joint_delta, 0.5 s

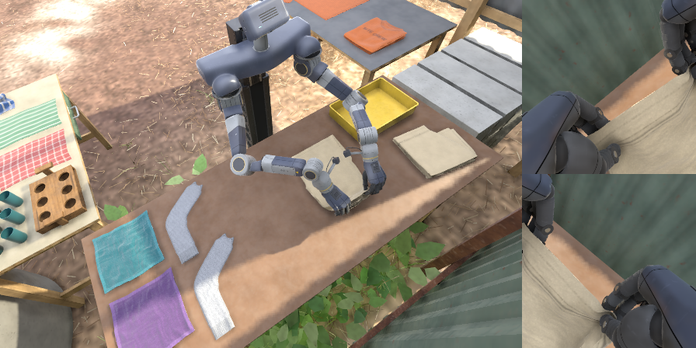R joints 16 67 -62 63 43 -61 29, 684 -41 901, 8 14 -99, 97 22 11, 0, tips 16 51 120, 22 60 127, 3 55 125, -13 51 122, -27 53 109. L joints 24 64 -59 68 42 -62 24, 681 101 900, 10 -14 -99, -97 19 -13, 0, tips 17 -46 121, 21 -61 126, 3 -59 125, -13 -54 122, -28 -56 110. Torso joints 519. Base. Camera 981 -501 1959, -50 21 -84, 52 85 -9

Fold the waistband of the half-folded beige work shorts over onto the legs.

R561473491676432440570500t500506497i498485495m500497499r500500500l500500500 L561466493670438448559500t500491496i499513496m501503498r500500500l500500500 B500500500
